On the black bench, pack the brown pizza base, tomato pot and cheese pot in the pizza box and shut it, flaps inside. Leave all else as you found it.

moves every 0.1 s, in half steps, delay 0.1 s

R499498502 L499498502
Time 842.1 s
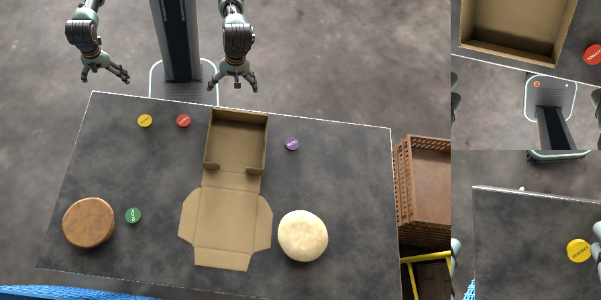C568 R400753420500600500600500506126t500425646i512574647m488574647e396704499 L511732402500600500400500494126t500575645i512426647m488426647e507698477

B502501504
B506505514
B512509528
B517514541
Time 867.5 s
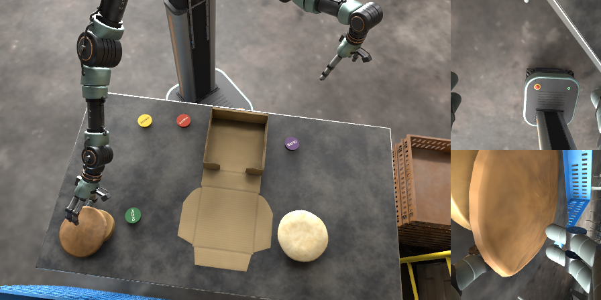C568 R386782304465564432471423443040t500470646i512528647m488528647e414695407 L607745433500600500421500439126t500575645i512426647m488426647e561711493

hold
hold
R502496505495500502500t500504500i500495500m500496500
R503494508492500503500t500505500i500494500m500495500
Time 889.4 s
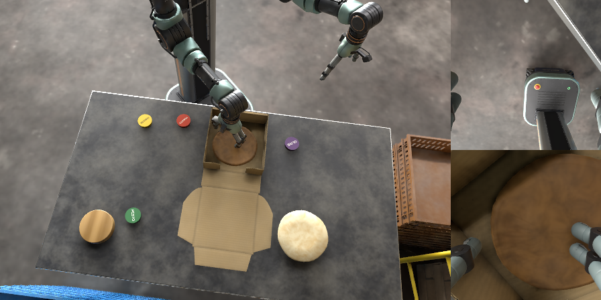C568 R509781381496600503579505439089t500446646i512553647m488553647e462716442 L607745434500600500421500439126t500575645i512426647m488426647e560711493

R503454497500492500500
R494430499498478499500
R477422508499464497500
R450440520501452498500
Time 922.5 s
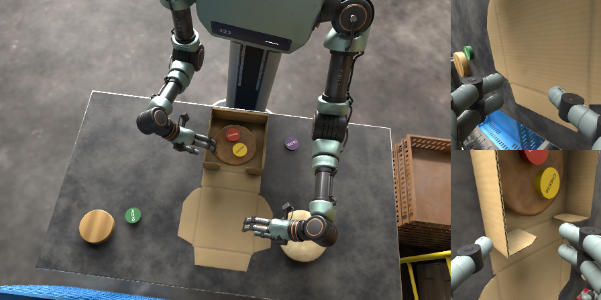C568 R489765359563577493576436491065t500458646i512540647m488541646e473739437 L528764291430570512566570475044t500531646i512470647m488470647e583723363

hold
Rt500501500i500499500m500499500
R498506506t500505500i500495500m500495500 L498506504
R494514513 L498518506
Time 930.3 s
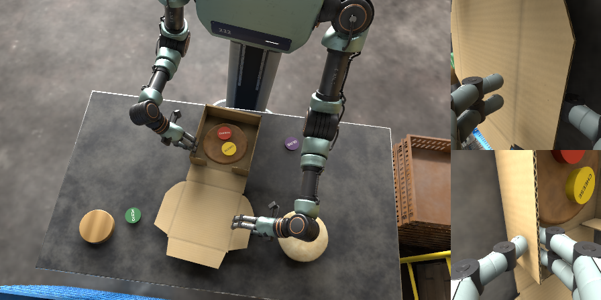C568 R476778365558580484577440478000t500494645i512509647m488510646e461738452 L521779296430570511566571475043t500531645i512471647m488471647e578724366

Rt500498500i500503500m500503500 Lt500483496i500509497m500509497
Rt500497499i500503499m500503499 Lt500480494i500513496m500513496
Rt500490500i500508499m500508499
Rt500487500i500508499m500508500 Lt500486495i500512497m500512497
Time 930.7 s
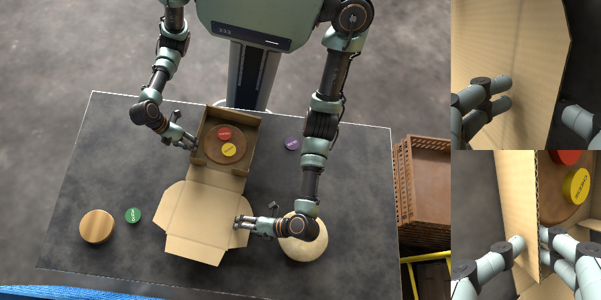C568 R476778365558580484577440478005t500491645i512512647m488513647e461738452 L521779296430570511566571475020t500518642i512481644m488481644e578724366

Rt500490501i500506500m500505501 Lt500491498m500511498
Rt500496501m500501501 Lt500495500i500506500
Lt500498501i500503501m500505500
Rm500499500 Lt500500501i500501501m500502500
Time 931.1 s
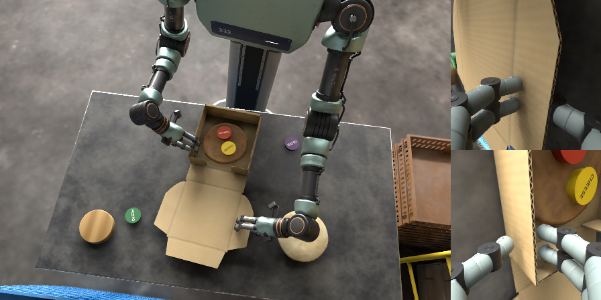C568 R476778365558580484577440478023t500479645i512519647m488520647e461738452 L521779296430570511566571475005t500511641i512489643m488488643e578724366

Lt500500501i500499501m500500501
Lt500501502i500498502m500498502
Lt500502502i500497502m500498502
Lm500498501
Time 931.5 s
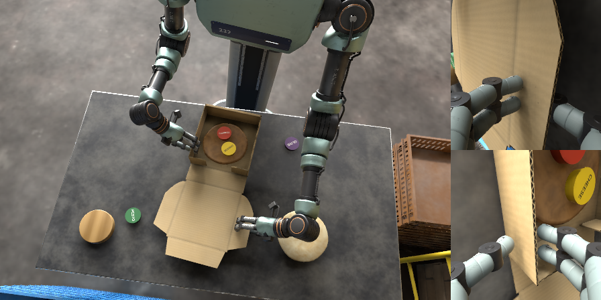C568 R476778365558580484577440478023t500480646i512519647m488519647e461738452 L521779296430570511566571475008t500513643i512489644m488488645e578724366

hold
hold
R501474503t500497500i500503500m500503500 Lt500501500
R499452497t500495500i500505500m500505500 Li500499500
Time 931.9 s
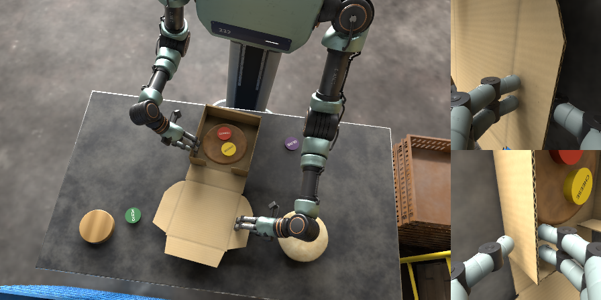C568 R476778365558580484577440478023t500480646i512519647m488519647e461738452 L521779296430570511566571475012t500515645i512487646m488486646e578724366

R492448468 Li500499501m500500501
R485462435501498503500
R478478410 L500498500
R471490400498498499500 Li500499500
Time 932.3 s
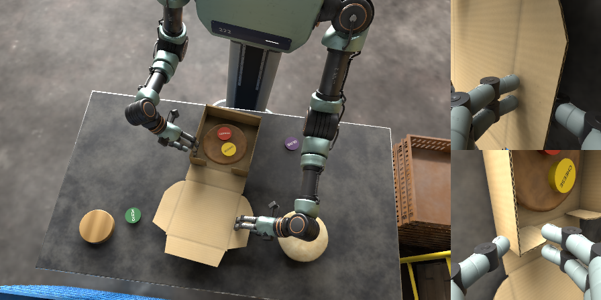C568 R475769359557580484577440479032t500475646i512524647m488524647e459739444 L521779296430570511566571475015t500517645i512486646m488485646e578724366

R459502404495498496500
R447510412492498494500
R442514418490500493500
R440516417489500491500
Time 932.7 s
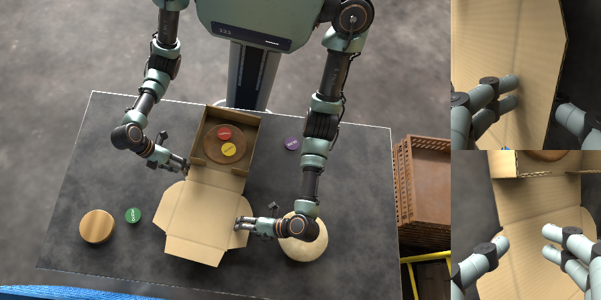C568 R467769339560579483576438481032t500475646i512524647m488524647e453736425 L521779295430570511566571475015t500517645i512485646m488485647e578724366

R438516416489500491500
R439518419489500491500
R450528430490502493500
R464538447492502494500
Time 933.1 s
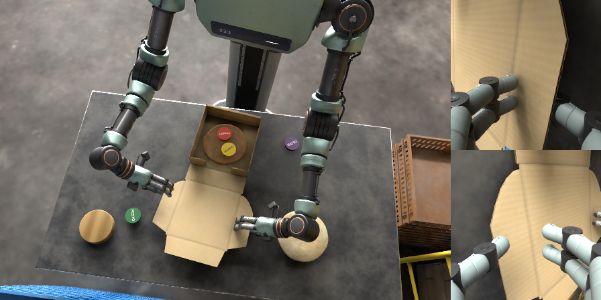C568 R454773322565573478572432487032t500475646i512524647m488524647e443728410 L521779295430570511566571475015t500517645i512485646m488485647e578725366

R489544469
R510540487
R530524496
R533506495499500502500
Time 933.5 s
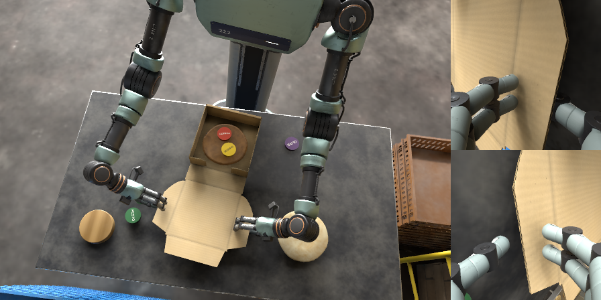C568 R451781314567570475570429489032t500475646i512524647m488524647e441721400 L521779295430570511566571475015t500517645i512485646m488485647e578725366

R523500497
R511498500
hold
hold
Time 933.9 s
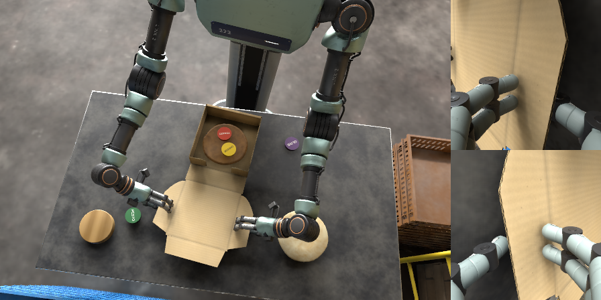C568 R455782312567570475570430489032t500475646i512524647m488524647e444722400 L521779296430570511566571475015t500517645i512485646m488485647e578725366

hold
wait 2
R498496504
hold
hold
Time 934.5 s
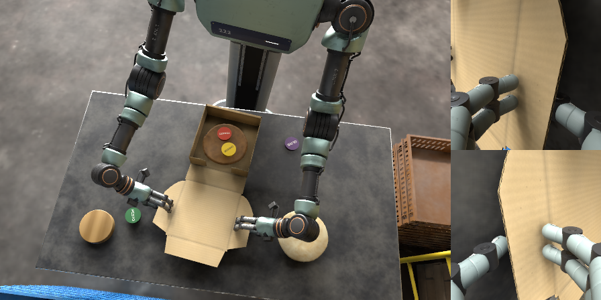C568 R455782313567570475570430489032t500475646i512524647m488524647e444722400 L521779295430570511566571475015t500517645i512485646m488485647e578725366

hold
Rt500506500i500494500m500494500 Lt500496499i500503499m500503499
Lt500491497i500507498m500507497
Rt500506500m500494500 Lt500486494i500511496m500511495
Rt500506500i500494500m500494500 Lt500486494i500510496m500512495
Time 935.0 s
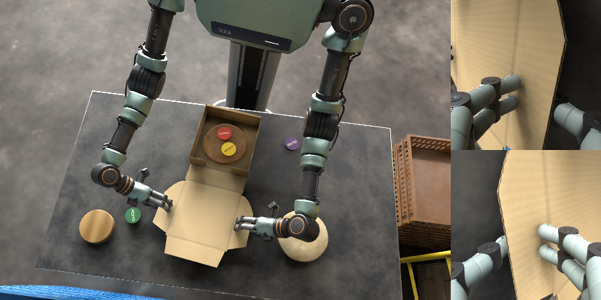C568 R455782313567570475570430489023t500480646i512519647m488520647e444722400 L521779295430570511566571475009t500513644i512489645m488486646e578725366

Rt500501500i500494500m500494500 Lt500489496i500508497m500512496
Ri500494500m500494500 Lt500491497i500508497
Ri500494499m500498499
Ri500494499 Lt500490496i500508497m500511496
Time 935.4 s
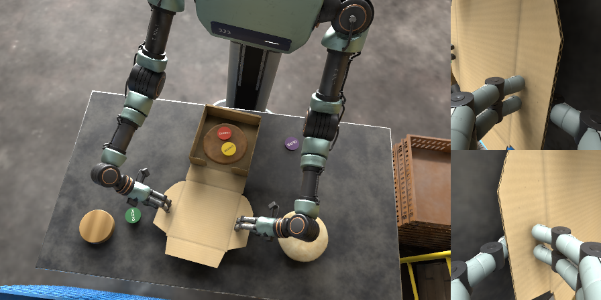C568 R455782313567570475570430489016t500481646i512513647m488514647e444722400 L521779296429570511566571475003t500510643i512491644m488489645e578725366

Ri500495500 Li500508497
Rt500503499i500499500m500499500
Rt500509497i500496498m500495499
R501498503t500515494i500492496m500490497
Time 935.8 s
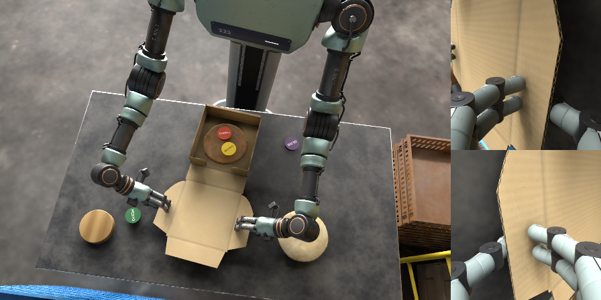C568 R455782313567570475570429489015t500480646i512510647m488514646e444722400 L521779296429570512566571475003t500510643i512492645m488490645e578725366

Rt500517493i500488494m500488495
Rt500514494
Ri500487494m500488495
Rt500509497
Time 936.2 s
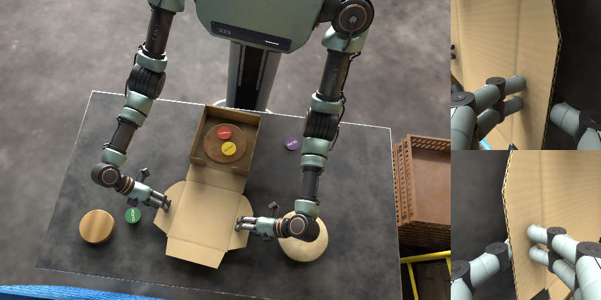C568 R455782313567570475570429489005t500488643i512509646m488510645e444722400 L521779296429570511566571475002t500510644i512492644m488491645e578724366

hold
Rt500510496
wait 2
Lt500489496i500509497
L503496503
hold
Lt500488495i500510496m500509497
hold
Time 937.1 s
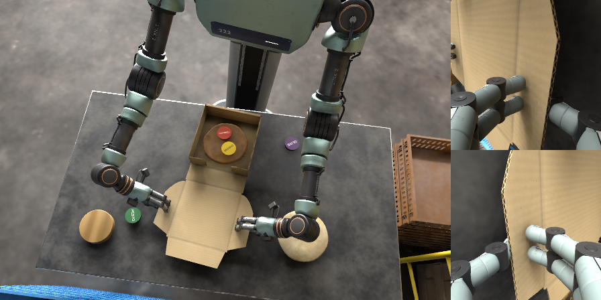C568 R455782313567570475570429489004t500487644i512508645m488509645e444722400 L521779296429570511566571475002t500510644i512492645m488491645e578725366

hold
hold
R502496501502502510500 L499496502498498490500
R504496502505502519500 L497496503495498481500
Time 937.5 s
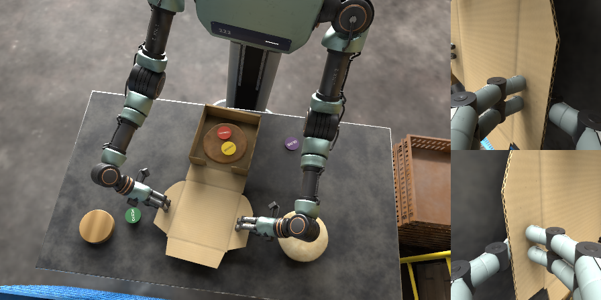C568 R455782313567570475570429489004t500487644i512508645m488509645e444722400 L521779296430570511566571475001t500510644i512492645m488491646e578725366

R506496501508502527500 L496494505492496473500
R508498501508502532500 L494496504492496468500
R506498501508502532500 L494496504492496468500
R506496501506502527500 L494498504492496473500
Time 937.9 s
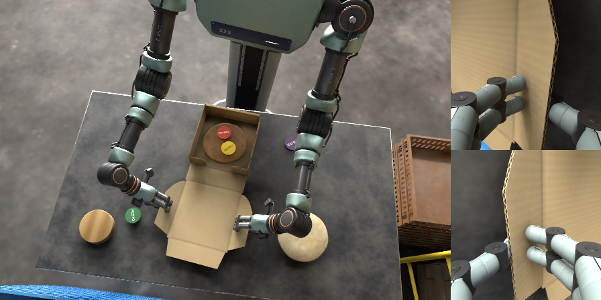C568 R456782312553582478581444485004t500487644i512508645m488508645e449725401 L520779296444582506579556474001t500510645i512492645m488492645e574726369

R513494499505502518500m500492496 L494506504495498482500
R520492498502502510500 L491516505i500510495m500507497
R526488496 L484514506499500502500
R528488495498500499500i500492497m500495498 L477506508501500507500t500487494i500509496m500505498
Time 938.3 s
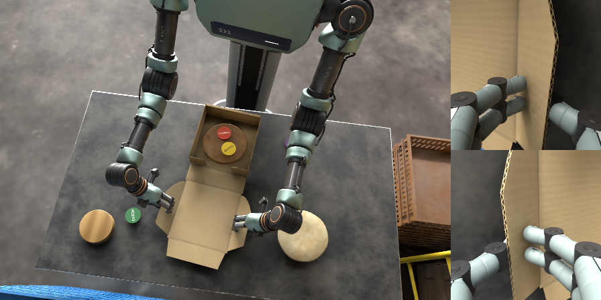C568 R458781312544588480586453482001t500487644i512505644m488505643e454726401 L519782296452588503584547474000t500511645i512494644m488493645e569726371

R533488495498498495500t500512495i500495499m500498500 L470498509502500510500
R535490494497498492500 L467496510502502510500t500484492i500504499m500501500
R534490491498498490500t500513494i500499500m500501501 L476498509501502507500
R534494491497498492500i500498500
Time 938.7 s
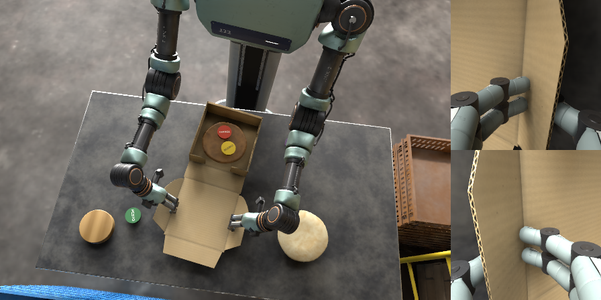C568 R462780311546586480585451483000t500486645i512502643m488503643e456726400 L515782297448585505582551474000t500512645i512496643m488495644e568726371

R528496495497498492500t500514494i500499500
R523496497498500495500t500514494i500500501
Ri500503502 Lt500484492i500502499m500499501
hold
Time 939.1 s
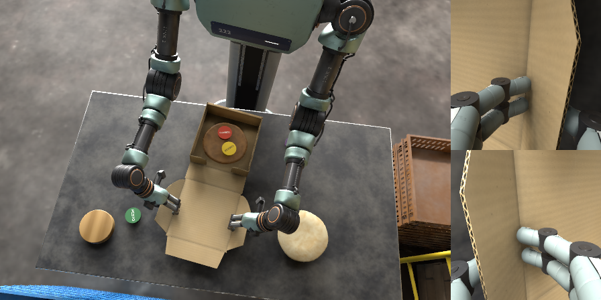C568 R464780310548585479584448483000t500484645i512500642m488503643e457726400 L516782297447585505581552474000t500513645i512497643m488496643e569726371

R518496499498498499500t500519491i500502502m500499500 L487496505500500500500t500480490i500503499m500500501
R518496499501498507500t500520490i500500501m500498499 L487496505499500493500t500479489i500504499m500501501
R520498500504500515500 L484496506496500485500
R520498500505500519500 L484496506494500480500i500505498
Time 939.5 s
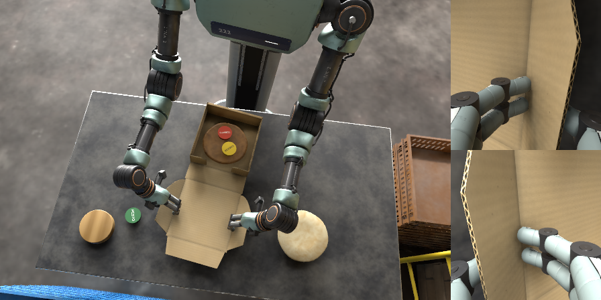C568 R464780310545587480586452483000t500484645i512500642m488503642e458726400 L516782297451587504584548474000t500512645i512497643m488496643e568726371

R518500499506498522500t500519491m500498500 L484496506494502478500
R518500499506498522500 L487496505494502478500
R518500499506500520500 L487496505496500479500
R516498498503500512500 L489496504497500486500
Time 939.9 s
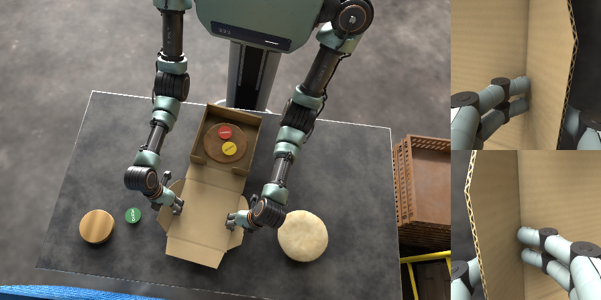C568 R465781310530594484593467482000t500484645i512500642m488503642e464725398 L515782297466594500590533472000t500512645i512497643m488496643e562726373

L489496504
Rt500520490i500501501m500499500 Lt500479488m500499501
hold
R511496500t500518491i500503502m500501501 Lt500481490i500503499m500497502
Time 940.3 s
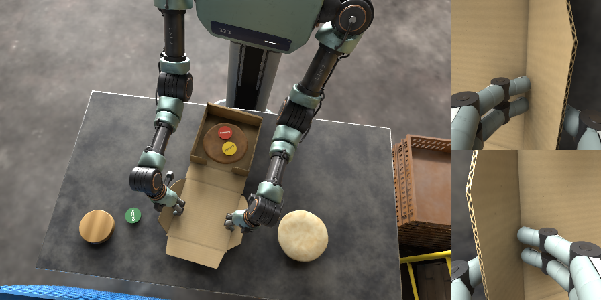C568 R465781310526595485594471481000t500484645i512500642m488503642e466725397 L515782297470595499592528472000t500512645i512497643m488496643e559725373

R508498501500500500500t500514494i500506504m500504503 L497496503499500502500t500485492i500501500m500494503
R503500503500502500500t500512495i500507504m500505503 L501496503t500487494i500499502
R499500506t500510496i500508505m500506503 L508496501t500489495i500498501m500494503
R495500507498502499500t500508496 L513496501499498502500t500491496i500498501
R492500508498502499500t500506497i500504502 L518496499t500493497
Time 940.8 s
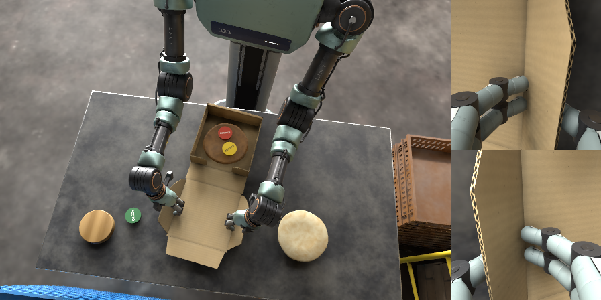C568 R464781310525595484594472480003t500486645i512504644m488507644e466725398 L516782297470595498592529472000t500511645i512494644m488494644e560726374

R490498509t500504499m500499500 L521494496500500500500t500495498
R485496509500502500500t500502499 L525494493t500496498i500503499m500501500
R479496508t500501500i500496499m500498499 L525494493t500497499
R474496509i500495498 L519496495t500498499i500506498
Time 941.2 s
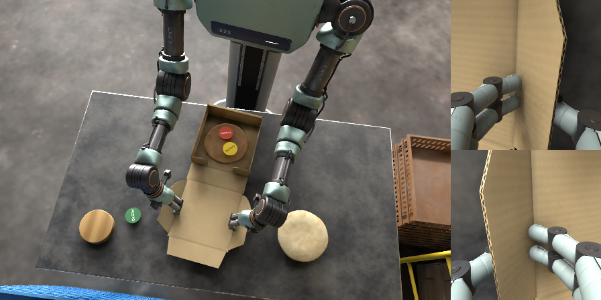C568 R462781311526595483593471479007t500488644i512511647m488512647e464726399 L520781296469595498592530473006t500510644i512488647m488487647e562726373

R477496508t500501500i500495498
R482496507i500496498 Lt500498499i500506498
Rt500501499 Li500507498
Ri500494497 Lt500498499
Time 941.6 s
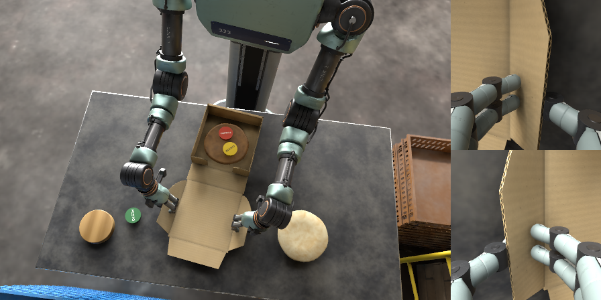C568 R458781313526595483593470478010t500486645i512513648m488513647e462727400 L521781296469595498591530473006t500511644i512487647m488487647e564726373

Rt500502499i500493497
Ri500493498 Li500506498
R499498502t500507497i500489496m500491496 Lt500493497i500511495m500508497
Rt500513495i500484494m500486494 L501498503t500487494i500516493m500513495
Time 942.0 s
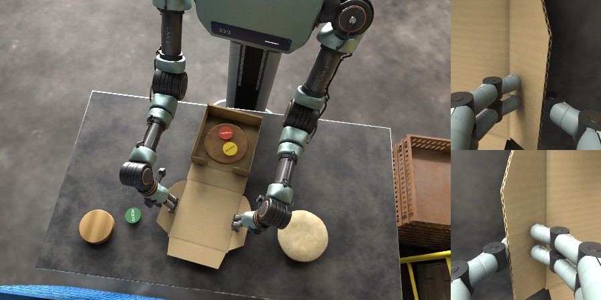C568 R458781313526595483593471478011t500485645i512513647m488513646e462727400 L522781296469595498592530473007t500511644i512487647m488487647e564726373

R502498501t500517492i500481491m500484492 L498498504t500483491i500519490m500516493
R502498501m500485493 L498498504t500484492i500518491m500514494
R502500501t500513494i500482492m500485493
Lm500512495
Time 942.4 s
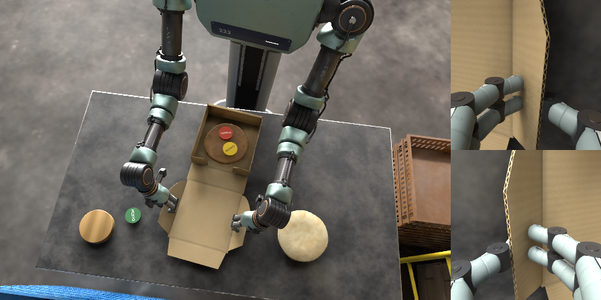C568 R459781312527595483593470478003t500489643i512510646m488509645e462727400 L521781296469595498591530473001t500509644i512491645m488491646e563726373

Rm500486494
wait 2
R501498503 L498498504500500500500
R504498502500500500500 L496498505
R506500501 L493498506501500503500
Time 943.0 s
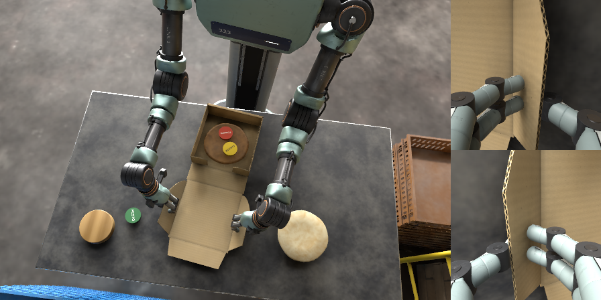C568 R459781312526595483593470478003t500489643i512509646m488508645e462727400 L521781296469595498591530473001t500509644i512491645m488491646e563726373

R509500500 L491498507500500504500
R512500498498498499500 L488500508502502510500
R514498497499498497500t500514494i500488494m500491496 L483500510504502515500t500483491i500513494m500508496
R517498496498498490500 L479498508506502522500
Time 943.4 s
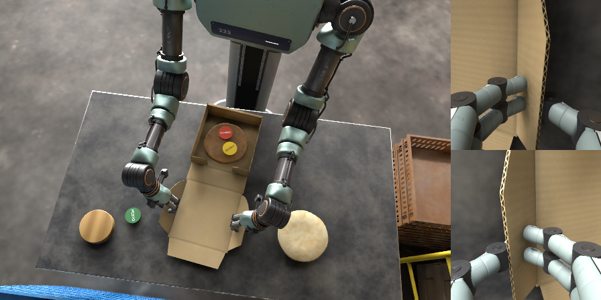C568 R460781312527595483593469479000t500488644i512505645m488504643e463727400 L519781296465594499590533473000t500510644i512494644m488494645e564726373

R522496494496498485500t500516493i500492497m500495498 L476498509507502525500i500510496m500505498
R524496495494498480500t500518491i500495498m500497499 L476498509505504524500
R527494494493498475500m500498499 L478498510505504519500
R526496496493498475500 L483498508503502512500
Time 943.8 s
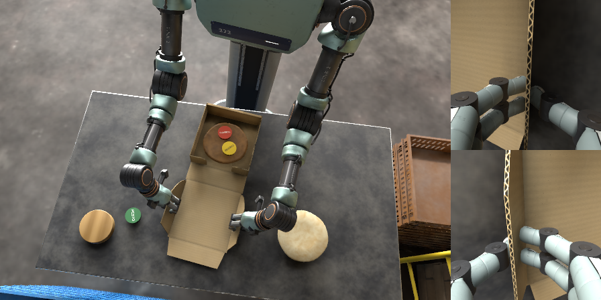C568 R463781311535592481590462480000t500486645i512502643m488501642e461726400 L517781297453588503585546473000t500510644i512495644m488495645e567727372

R523498497494496480500t500517492m500496498 Li500512494
R519498497495498487500t500516493i500493497m500494497
Rt500515493m500492496
Ri500491496
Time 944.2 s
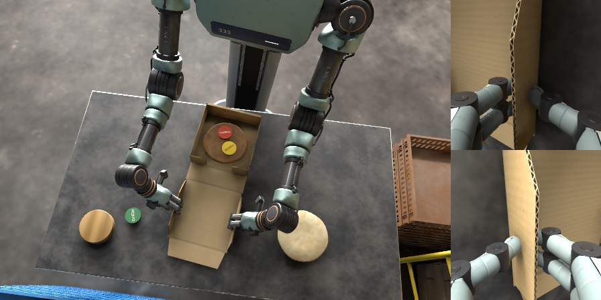C568 R465781311546586479585450483000t500488644i512504644m488505644e458726400 L516782297449586505583550474000t500509644i512494644m488494645e568726371

hold
hold
L485492509499500506500t500491496i500506497m500503499
L481486509500500509500t500499500i500501500m500501500
L478482510502502510500t500501500i500499500m500499500
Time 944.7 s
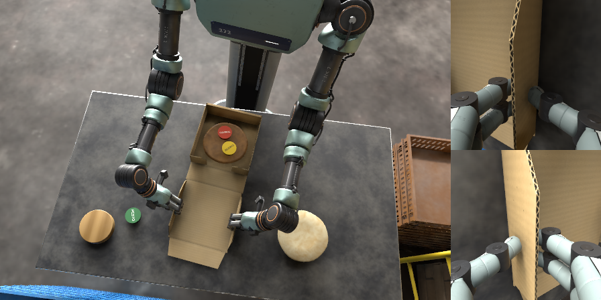C568 R465781311546586479585450483000t500488644i512504645m488505644e458726400 L515781297449586504582550474000t500510644i512494645m488494645e568727372

L478480510502502510500t500501500i500497500m500497500
L478480510502500510500t500500498i500495500m500495500
L478482510502500510500t500503498i500490500m500489500
L476488509503502512500t500505498i500487501m500487501
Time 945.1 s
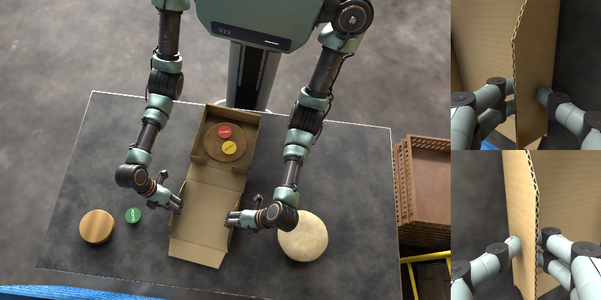C568 R466781311546586479585450483000t500488644i512504645m488505644e458726400 L513778299445583505580555474011t500520646i512491645m488491645e568727372

L474496510504502517500t500503498m500489501
L472502510506502522500i500493502m500493501
L469508511506502527500t500496499i500496501
L469516511506502522500t500493499m500498500
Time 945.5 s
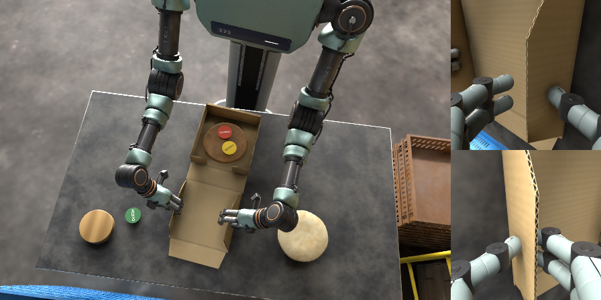C568 R466781311546586479585450483000t500488644i512504645m488505644e458726400 L509777300437578508574562475035t500532645i512479646m488479646e568727372

L469524511503502514500t500491499
L476530509t500493499m500499500
L485530509t500496500
Ri500491495m500490495 L495518507t500500501
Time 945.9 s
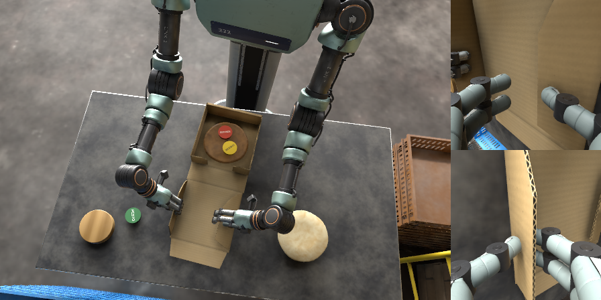C568 R466781310547586479585450483000t500488644i512504645m488504644e458726400 L504781301430571510567570475028t500523644i512477646m488477646e567726370

Ri500491496 Lt500504503
Lt500508504
Rm500491496 Lt500510505
R509494500t500512495i500493497m500493497 Lt500512505
